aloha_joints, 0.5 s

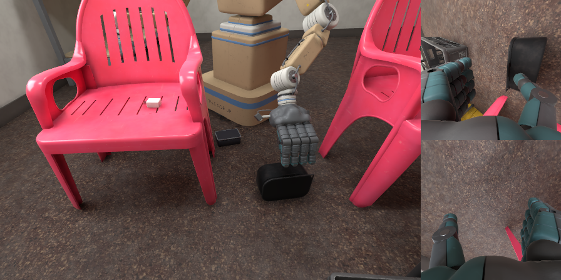R joints 50 15 69 14 -99 -81, 661 -242 322, 0 0 -100, 0 100 0, 156, tips 0 -96 181, 43 93 184, 14 93 184, -14 93 184, -43 93 184. L joints 13 41 71 9 -49 64, 511 663 224, 34 48 -81, -47 -66 -58, 96, tips 0 69 181, 43 -53 184, 14 -53 184, -14 -53 184, -43 -53 184. Torso joints 113. Camera 1092 953 743, -50 -63 -59, -76 65 -4
[0.234, 0.716, 1.246, 0.156, -0.849, 1.115, 0.61, 0.000, 0.069, 0.181, 0.043, -0.053, 0.184, 0.014, -0.053, 0.184, -0.014, -0.053, 0.184, -0.043, -0.053, 0.184, 0.877, 0.260, 1.202, 0.250, -1.723, -1.412, 1.00, 0.000, -0.096, 0.181, 0.043, 0.093, 0.184, 0.014, 0.093, 0.184, -0.014, 0.093, 0.184, -0.043, 0.093, 0.184, 0.113]

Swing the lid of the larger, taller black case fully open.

[0.232, 0.756, 1.278, 0.550, -1.064, 0.899, 0.50, 0.000, 0.057, 0.180, 0.043, -0.049, 0.183, 0.014, -0.049, 0.183, -0.014, -0.049, 0.183, -0.043, -0.049, 0.183, 0.877, 0.260, 1.200, 0.250, -1.723, -1.412, 1.00, 0.000, -0.096, 0.181, 0.043, 0.093, 0.184, 0.014, 0.093, 0.184, -0.014, 0.093, 0.184, -0.043, 0.093, 0.184, 0.113]
